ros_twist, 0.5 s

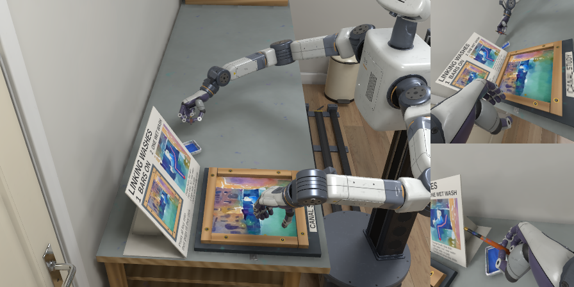R 738 -125 919, 9 73 -68, 99 -13 0, 0, tips 17 37 105, 19 56 107, 6 45 63, -10 42 56, -22 42 51. L 537 462 1003, 0 0 -100, -57 82 0, 40, tips 15 -19 124, 21 -74 125, 4 -74 125, -12 -75 122, -27 -77 109. Base. Camera 788 1311 1934, -8 -79 -61, -99 10 -1

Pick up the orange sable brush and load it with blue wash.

right_twist: {linear: {x: 0.029, y: 0.102, z: 0.020}, angular: {x: 0.67, y: -0.14, z: -0.14}}
right_gripper: {position: 0.000}
right_thumb: {thumb_x: 0.000, thumb_y: 0.000, thumb_z: 0.000}
right_index: {index_x: 0.000, index_y: 0.000, index_z: 0.000}
right_middle: {middle_x: 0.000, middle_y: 0.000, middle_z: 0.000}
right_ring: {ring_x: 0.000, ring_y: 0.000, ring_z: 0.000}
right_little: {little_x: 0.000, little_y: 0.000, little_z: 0.000}
left_twist: {linear: {x: 0.000, y: 0.000, z: 0.000}, angular: {x: 0.00, y: 0.00, z: 0.00}}
left_gripper: {position: 0.041}
left_thumb: {thumb_x: 0.000, thumb_y: 0.000, thumb_z: 0.000}
left_index: {index_x: 0.000, index_y: 0.000, index_z: 0.000}
left_middle: {middle_x: 0.000, middle_y: 0.000, middle_z: 0.000}
left_ring: {ring_x: 0.000, ring_y: 0.000, ring_z: 0.000}
left_little: {little_x: 0.000, little_y: 0.000, little_z: 0.000}
cmd_vel: {linear: {x: 0.000, y: 0.000}, angular: {z: 0.000}}
